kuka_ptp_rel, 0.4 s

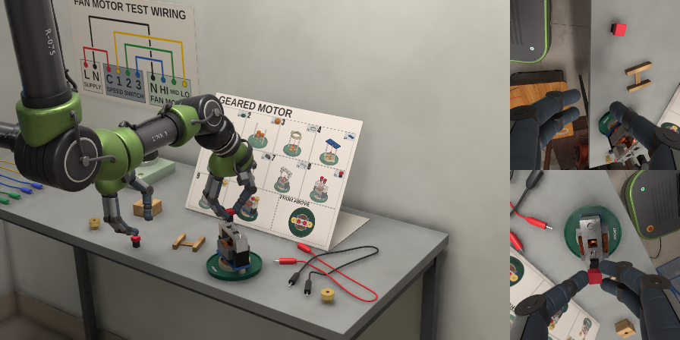R joints -13 -4 93 -17 -52 -140, 501 -129 132, 3 15 -99, -95 31 2, 11, tips 0 -15 145, 12 13 146, -12 13 146. L joints -48 -19 97 -53 -44 -92, 370 8 103, 27 -21 -94, 96 13 25, 33, tips 0 26 145, 12 -25 147, -12 -25 147. Torso joints 832. Base. Camera -461 -1282 855, 61 68 -39, 73 -68 -4

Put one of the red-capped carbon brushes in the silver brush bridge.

R: PTP_REL {A1 0.02, A2 0.18, A3 -1.82, A4 -0.37, A5 1.56, A6 0.60}
R: GRIP(0.0)
L: GRIP(33.6)
